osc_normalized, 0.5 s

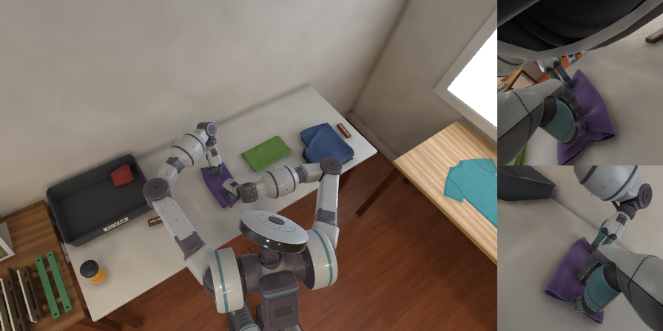R 580 57 27, 4 2 -100, 94 33 4, 34, tips 21 30 153, 30 85 155, 6 84 155. L 755 110 27, -3 -1 -100, 96 28 -3, 4, tips 23 -51 148, 29 -74 152, 6 -77 153. Base. Camera -176 269 1546, 51 -20 -84, -24 -97 8

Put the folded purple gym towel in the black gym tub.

[0.038, 0.012, -0.004, 0.000, 0.000, 0.000, 0.83, 0.002, 0.028, 0.002, 0.000, -0.047, 0.001, 0.000, -0.046, 0.001, -0.038, -0.014, -0.003, 0.000, 0.000, 0.000, 1.00, -0.001, -0.027, -0.003, 0.004, 0.029, -0.004, 0.002, 0.029, -0.004, 0.000, 0.000, 0.000]
